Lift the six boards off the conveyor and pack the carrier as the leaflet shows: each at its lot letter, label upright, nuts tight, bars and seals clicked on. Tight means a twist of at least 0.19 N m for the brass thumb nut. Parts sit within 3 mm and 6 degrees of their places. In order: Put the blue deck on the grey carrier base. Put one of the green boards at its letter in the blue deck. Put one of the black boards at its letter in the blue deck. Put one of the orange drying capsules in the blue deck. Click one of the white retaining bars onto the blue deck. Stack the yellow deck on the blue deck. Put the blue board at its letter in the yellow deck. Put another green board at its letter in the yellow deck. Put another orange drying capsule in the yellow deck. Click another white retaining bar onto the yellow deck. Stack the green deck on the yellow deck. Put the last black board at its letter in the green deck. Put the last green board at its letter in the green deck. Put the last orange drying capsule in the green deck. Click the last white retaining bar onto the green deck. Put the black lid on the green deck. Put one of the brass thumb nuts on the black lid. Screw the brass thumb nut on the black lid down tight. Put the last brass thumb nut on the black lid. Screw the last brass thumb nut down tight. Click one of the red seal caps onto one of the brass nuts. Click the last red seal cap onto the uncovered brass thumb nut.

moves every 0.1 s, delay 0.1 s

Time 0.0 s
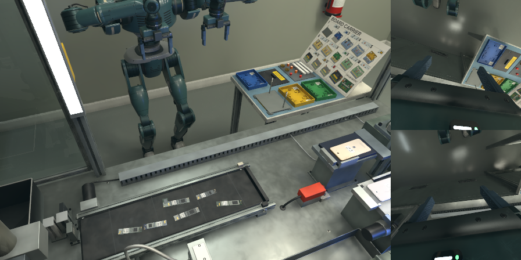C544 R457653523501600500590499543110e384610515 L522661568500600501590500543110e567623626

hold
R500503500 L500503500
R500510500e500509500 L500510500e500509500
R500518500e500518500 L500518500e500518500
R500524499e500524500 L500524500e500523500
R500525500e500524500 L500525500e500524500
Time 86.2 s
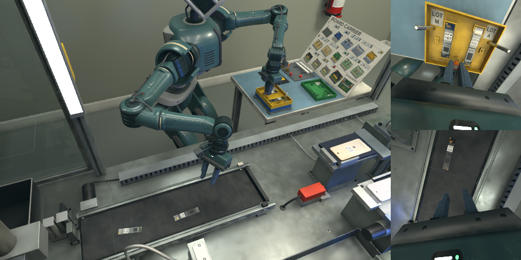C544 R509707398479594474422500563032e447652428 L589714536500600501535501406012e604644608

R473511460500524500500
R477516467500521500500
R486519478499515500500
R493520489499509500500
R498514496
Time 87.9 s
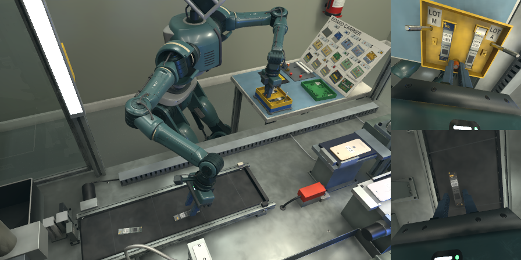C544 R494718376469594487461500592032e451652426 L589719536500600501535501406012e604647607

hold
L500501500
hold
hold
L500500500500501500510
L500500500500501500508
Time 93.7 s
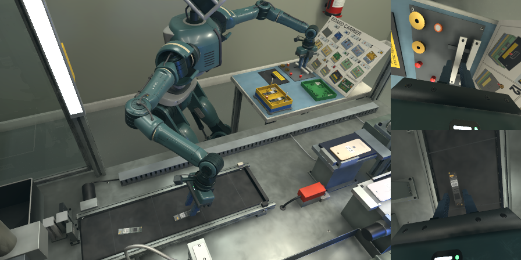C544 R494718376469594487461500592032e451652426 L657727618500600501594500534020e590652647

L501506500
L500508500
L500508500500500500480
hold
L500508500
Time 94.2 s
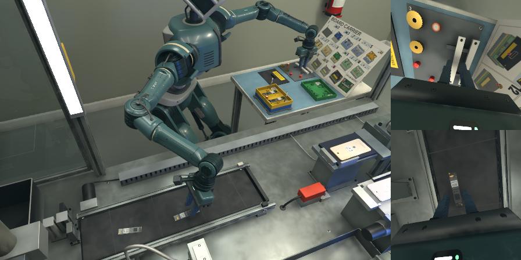C544 R493718376469594487461500592032e451652426 L657727618501600501594499534019e591653647

hold
hold
hold
L500504500499500500510
L500500500500500500506e501497500
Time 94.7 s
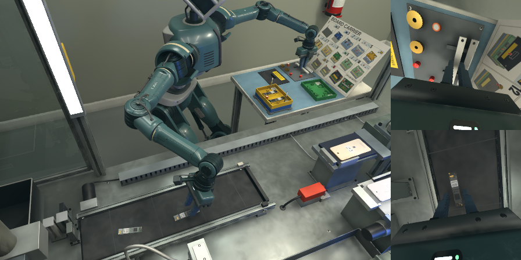C544 R493718376469594487461500592032e451652426 L657727618500600501594499535013e591653647

L500496500e501495500
L500493500
L499490500499501500500
L499490500
L500493500
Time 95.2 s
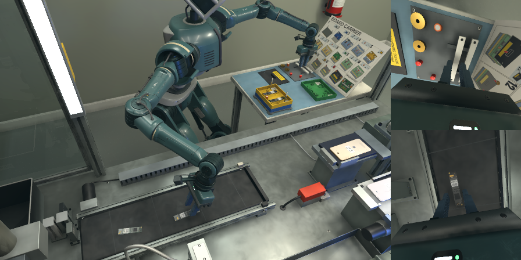C544 R494718376469594487461500592032e451652426 L657724618500600500594500534019e590651647

L501495500
hold
hold
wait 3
L498505499
L496510498
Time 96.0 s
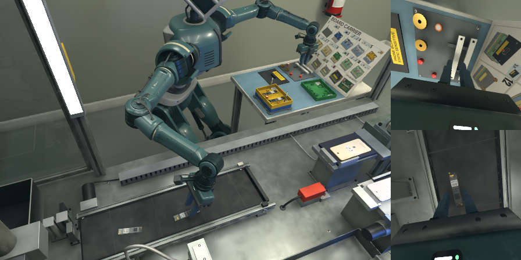C544 R494718376469594487461500592032e451652426 L657722618500600500594500534019e590650648

L496512499
L497511499500499500500
hold
L499502499
L498501499
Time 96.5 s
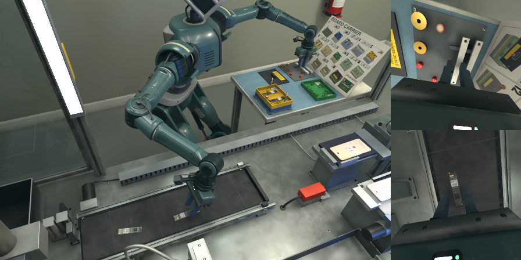C544 R494718376469594487461500592032e451652426 L655727617500600500594500535019e590652648

L496501499
L497500499
L499498500
L503498501
L505499502
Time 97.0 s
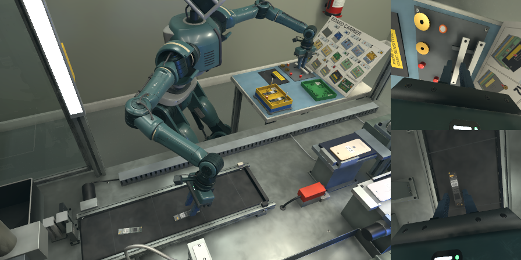C544 R494718376469594487461500592032e451652426 L654727617500600500594500535019e589652649

L504502501
L502504501
L501506500
L501506500
hold
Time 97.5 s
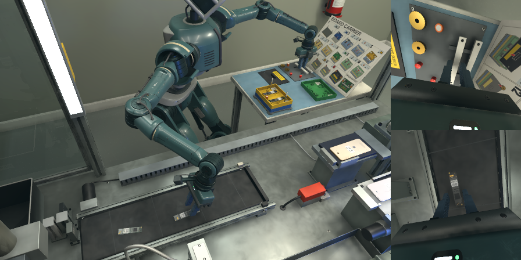C544 R494718376469594487461500592032e451652426 L656728617500600500594500534019e590652647

L500501500
L500500500500500500481
hold
hold
hold
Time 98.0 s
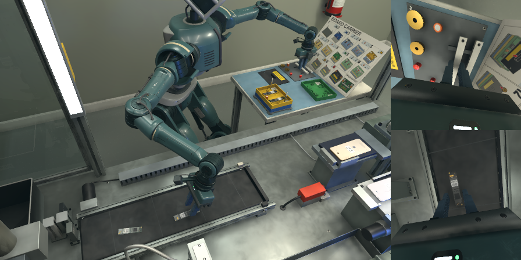C544 R494718376469594487461500592032e451652426 L656729617500600500594500535013e590653647

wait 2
L500494500
L499486499
L496475496
L492468490
L484468478e494485506
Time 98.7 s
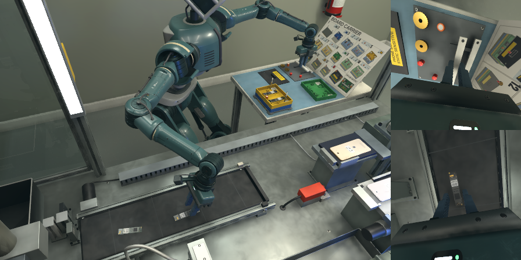C544 R494718376469594487461500592032e451652426 L656725617500600500594500535013e589651649

L476473467
L471478461
L469481459
L468481457
L468481457
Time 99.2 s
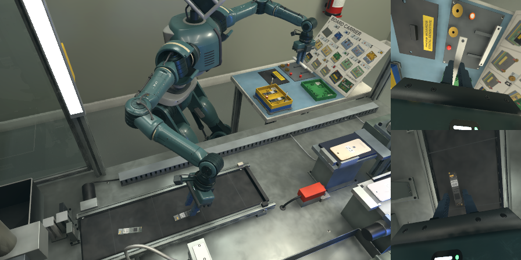C544 R494718376469594487461500592032e451652426 L645710602501600500594499535013e588646650

L468482457500501501500e508491488
L469483457e510489484
L468485456500500501500e511490482
L467489455e513491477
L467494455e514492473
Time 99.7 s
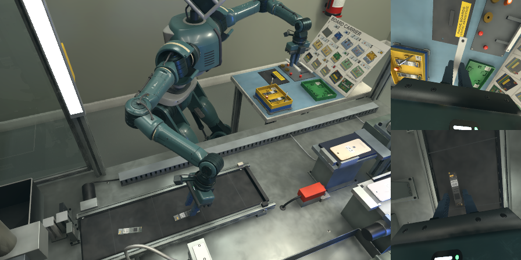C544 R494718376469594487461500592032e451652426 L626700577500600501594499534013e592641644

L467498455e514493471
L467500454500500500500e514493468
L467501455e514495462
L467504455e513497459
L470509458e510497461
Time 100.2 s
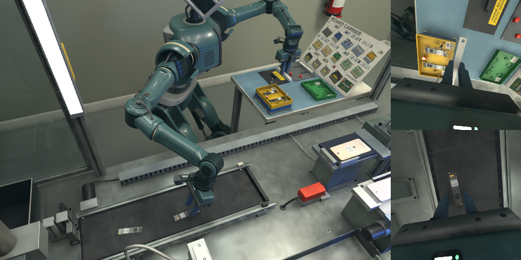C544 R494718376469594487461500592032e451652426 L608698553501600501594499535013e599637627

L478523469
L488534483
L495535493
L499527498
L500517500
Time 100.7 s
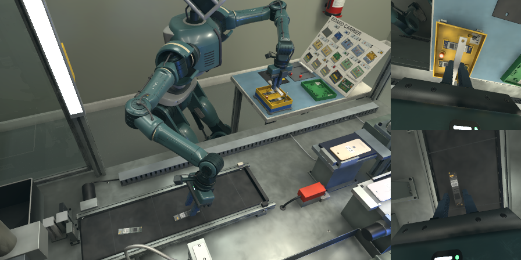C544 R494718376469594487461500592032e451652426 L598709540500600501594499535013e603641613

L500509500
hold
hold
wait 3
L500505500500499500500
L501509500
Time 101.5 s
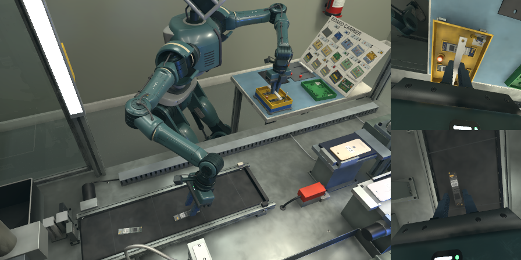C544 R494718376469594487461500592032e451652426 L598716539500600501594499534013e603644612

L500510500500499500500
L500507500500499500500
L500505500
L501505500
L500505501
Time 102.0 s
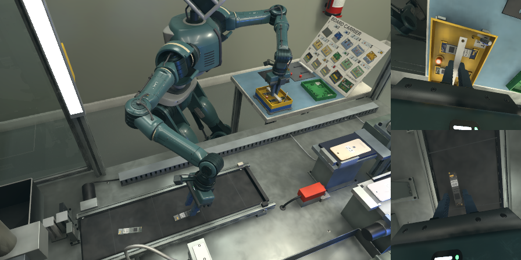C544 R494718376469594487461500592032e451652426 L598719539500600501593499536013e603646612

L500505500
L500507500
L500508500
L500511501
L500512501
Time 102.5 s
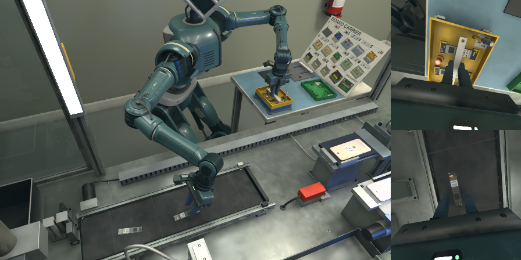C544 R493718376469594487461500592032e451652426 L598720539501600500593499536013e603646612

L500512500
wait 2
L500506500
L500501501500500500510
L500500501500500500507
L500500500
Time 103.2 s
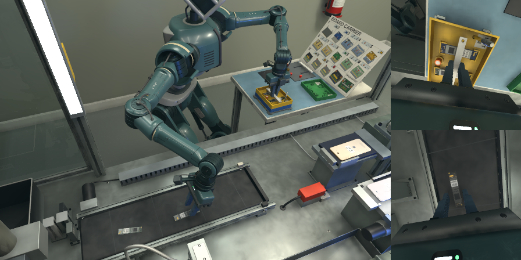C544 R494718376469594487461500592032e451652426 L598721539501600500593499536014e603647612

hold
L500499500
L500494500e500494500
L500487500e499489500
L501478500
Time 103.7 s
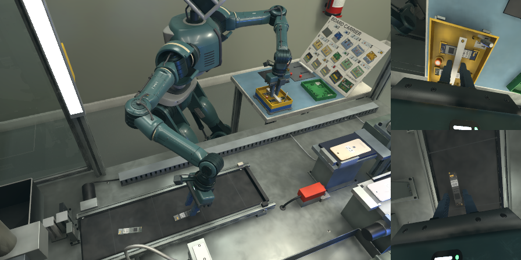C544 R494718376469594487461500592032e451651426 L598720540501600500593499536020e603646612

L504470502
L514465506500501500500
L525467511500502500497
L537476515500502500500
L544489518500502500500
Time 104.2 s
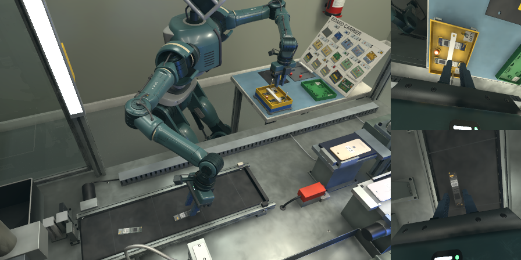C544 R494718376469594487461500592032e451652426 L604704542501600500594499535017e602639617

L548499519500503500500e498502511
L548505520e499503507
L547510519500502500500
L547515519500502500497
L545520518500503500500
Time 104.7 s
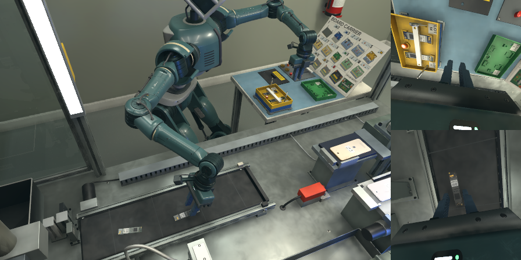C544 R494718376469594487461500592032e451652426 L629704552500600500595500531017e601641621

L542524517500503499500
L536528514
L528529510500502499500
L518527506
L508522502e501507492
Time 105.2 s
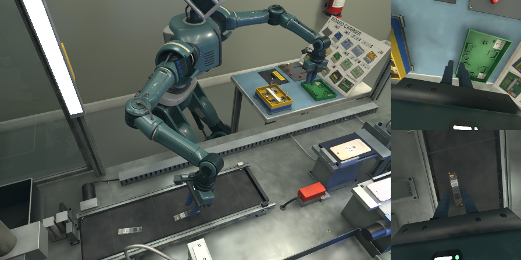C544 R494718376469594487461500592032e451652426 L649717560499600500596501527014e603649618

L503515500
L501507500
hold
hold
hold
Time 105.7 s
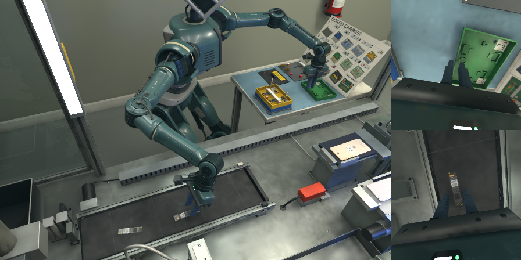C544 R494718376469594487461500592032e451651426 L651723560500600500597500526014e603651616

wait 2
L500505501501500500500
R500501500 L500510501502500500500
R500507500 L500513500
R500513501 L500512500
R500512501 L500509500
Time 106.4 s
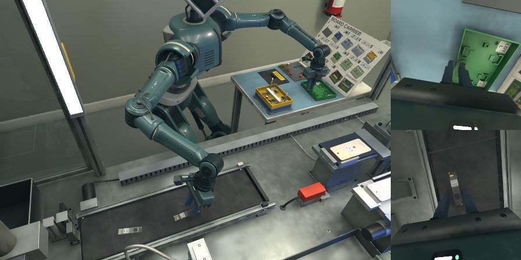C544 R494719376469594487461500592032e452651426 L651727561500600502597500526014e603653615

R500509500 L500506500
hold
hold
hold
R500500500500500500481 L500500500500500500486
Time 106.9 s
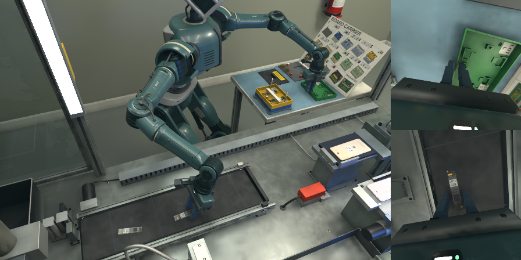C544 R494723376469594487461500592032e453651426 L651729561500600501597500526014e603654614

hold
hold
hold
hold
R500500500500500500493
R500500500500500500504
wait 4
L500494500
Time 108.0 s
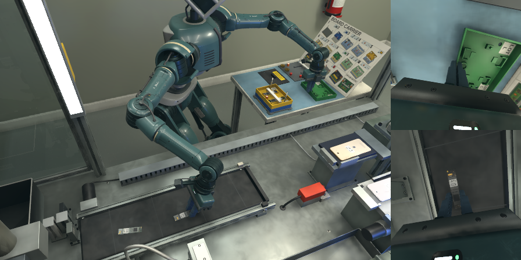C544 R494723376469594487461500592019e453651426 L651729561500600501597500526002e603654614

L500487500
L500475499
L500466500
L499456499500499500500
L495452498500498500500e498477505
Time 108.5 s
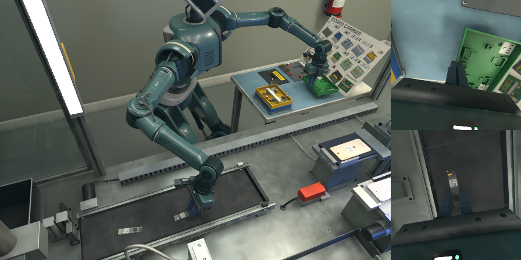C544 R494723376469594487461500592019e453651426 L651718561500600501597500526002e603650616

L485454495500497500500e496475508
L473461492500497500500
L461474488500497500500
L453487485
L449497483500498501500
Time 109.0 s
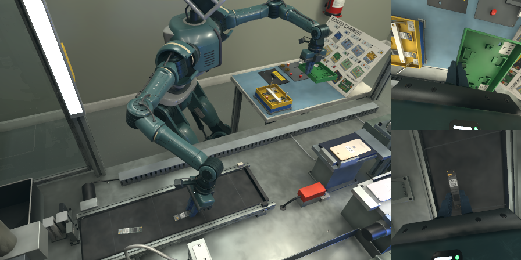C544 R494723376469594487461500592019e452652426 L641699557500600501595499531002e601640621

L450499484500497501500
L452500484e499494500
L457501486500498500500e500493496
L465501488
L475501492500499500500
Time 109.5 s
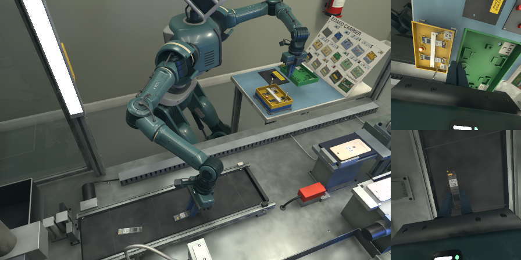C544 R494723376469594487461500592019e452652426 L614698549500600501594499535002e600637623

L485500495
L493499497
hold
hold
L500500500
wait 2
L495500497
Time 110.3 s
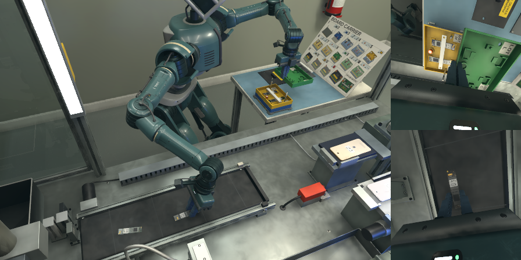C544 R494723376469594487461500592019e452652426 L608698547500600501593500536002e601637621

L488500494
L479500489
L471500484
L464500481501501500500
L462500480e503494476
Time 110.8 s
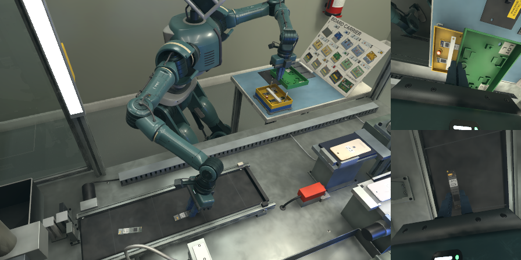C544 R494723376469594487461500592019e452652426 L601698544500600501593499536002e601636617

L468502483e502495478
L476505487e501497481
L486509493
L495510497
L499510499
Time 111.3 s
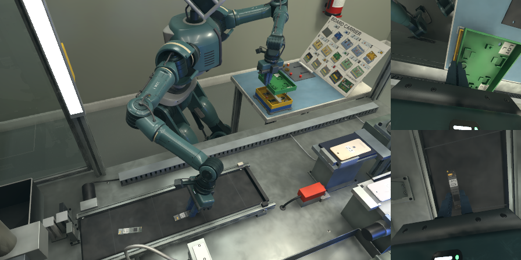C544 R494723376469594487461500592019e452652426 L585701535500600502594499535002e602634606

L500508500
L500505500
L500503500
hold
hold
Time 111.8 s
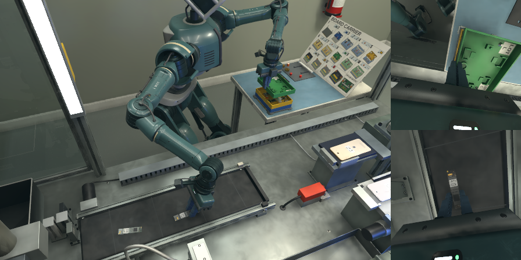C544 R494723376469594487461500592019e452652426 L584704535500600501594499535002e603637606

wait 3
L501501500
L501503500
L500504500
L500504500
L500505500
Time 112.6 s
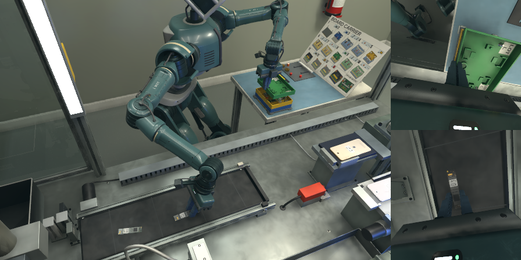C544 R494723376469594487461500592019e452652426 L585706535500600501594499535002e603637606

L500505500
L500504500
L500504500
L500505500
L500505500
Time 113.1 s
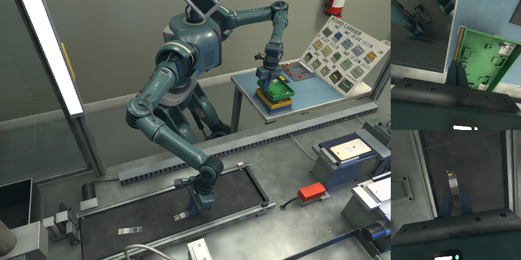C544 R494723376469594487461500592019e452652426 L585709535500600502594499535002e603639605

L500504500
L500504500
L500503500
hold
hold
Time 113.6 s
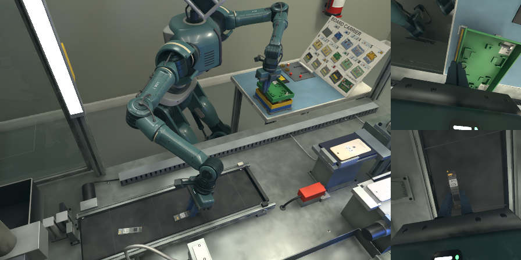C544 R494723376469594487461500592019e452652426 L584711535500600501594499535002e603640605

hold
L500505500
L500510500
L500511500
L501509500
hold
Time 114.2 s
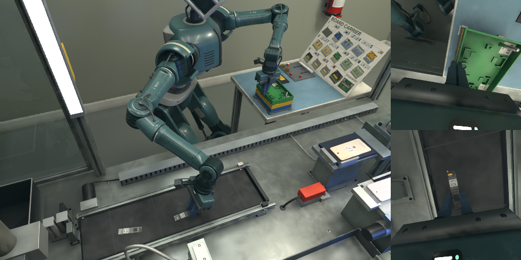C544 R494723376469594487461500592019e452652426 L584714535500600502594499535002e604642605

L500501500
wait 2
R500494500 L500501500500500500512
R501487502 L500500500
R507480509500498500500 L500495500
R515476517500494500500 L500488501
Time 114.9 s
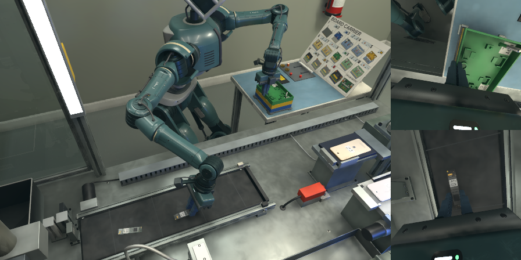C544 R494721376469594487461500592019e452652426 L585715535500600501594499535002e604642605

R524477526500487500500 L503477505e498486509
R531482533500481500500 L506470512500502500500e496482516
R534487538500477501500 L513473524500508500500
R536489540501476501500 L520482534500514500500
R537490541501475500500 L524491542500518500500
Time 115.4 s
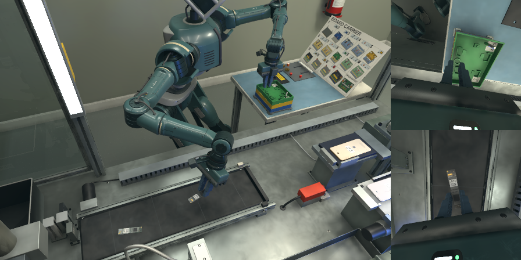C544 R507710390473594478438501579019e451651426 L588704540501600501595499530014e602637612

R538490541501475500500 L525497545500519500500
R537490541500476500500 L526500546500519500500e483504547
R537490542500476500500e524491494 L526501545501519500503e482505542
R537490541501476500500e527489495 L526502545501519499500e480507541
R537490541501476500500e529488495 L526504545500519499500
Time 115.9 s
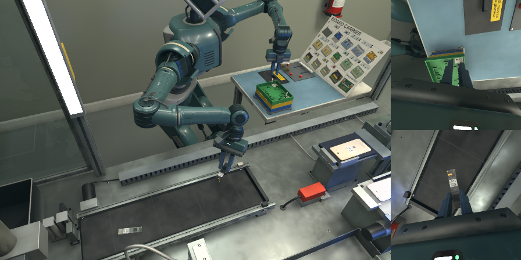C544 R527705412485594468410500544019e461648423 L601702563500600500600500497017e595639637

R537491541501476500500e534489497 L526506544500519500500
R538491541500476499500 L525508544500519500500
R538493541500476499500 L525510544501519499500
R538494543501476500500 L526510544501519499504
R537497542501476500500 L525510544500519500500
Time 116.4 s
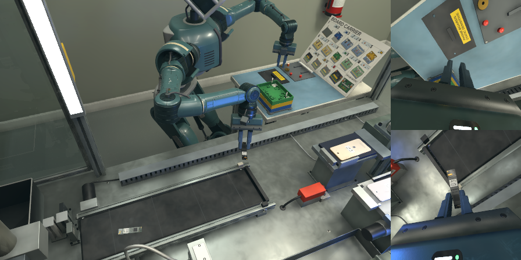C544 R547700434500594465400500500019e479642422 L615705587500600500593500463017e584645655

R538498542501476500500e542490508 L526510544500519500500
R538499543500475500500e542490510 L526510544500519499500
R538499544500475499500e542492513 L526511544500519499500
R537500543500476499500e540495515 L525512543500519499500
R537500543501476500500e539497517 L524513542501519500500
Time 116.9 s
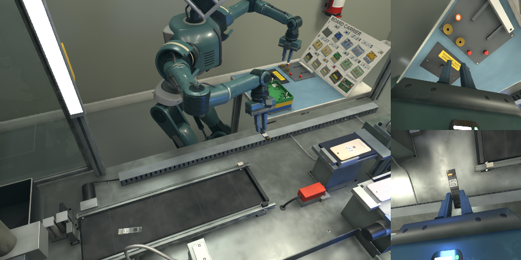C544 R567699457515594469410500457019e502638426 L629711610500600499575500434021e575648663

R538501544501476500500e538498519 L522516539501517500500
R537500544500476499500 L519520532500515499500
R536500544500476499500 L512521520500511499500
R535500546500475499500 L506520510501507499500
R529500549501475500500 L502514503501504500500
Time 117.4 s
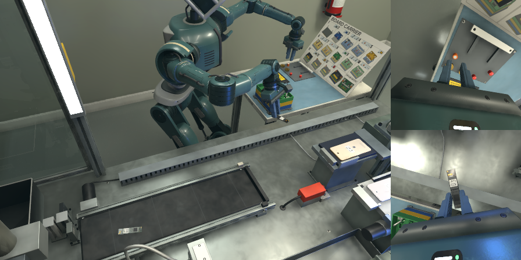C544 R587699480527594478437500422019e522637437 L639720628500600500553500415021e574650664

R521499552501476500500e527498526 L500508501
R512500555500476499500
R504500556500476499500
R497500558501475500500
R494500558501475500500
